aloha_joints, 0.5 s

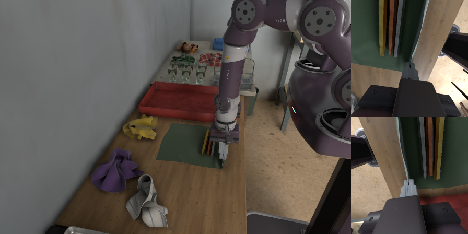R joints -14 32 52 93 -2 5 -77, 335 -123 816, -4 -1 -100, 100 4 -4, 2. L joints -28 42 36 99 0 5 -59, 334 44 817, -4 2 -100, -100 -4 4, 2. Torso joints 770. Base. Camera 319 734 1419, 22 -81 -55, -97 -26 -2
[-0.487, 0.740, 0.625, 1.727, -0.006, 0.093, -1.036, 0.02, -0.240, 0.560, 0.913, 1.629, -0.029, 0.079, -1.342, 0.02, 0.770, 0.000, 0.000, 0.000]

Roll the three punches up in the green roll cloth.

[-0.453, 0.801, 0.517, 1.618, 0.002, 0.363, -1.078, 0.00, -0.218, 0.639, 0.787, 1.523, 0.013, 0.354, -1.408, 0.00, 0.770, 0.000, 0.000, 0.000]
